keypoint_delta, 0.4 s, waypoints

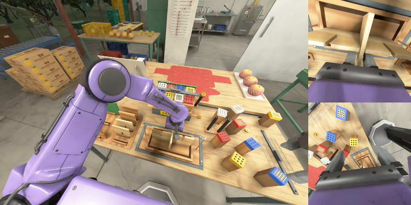R 427 355 87, -1 100 0, -55 0 -84, 94. L 110 582 297, 0 100 0, -97 0 26, 25. Base. Head 13 47. Camera 677, 0 73 69, 100 0 0

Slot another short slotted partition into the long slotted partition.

R500500500 L500487500 B500500500
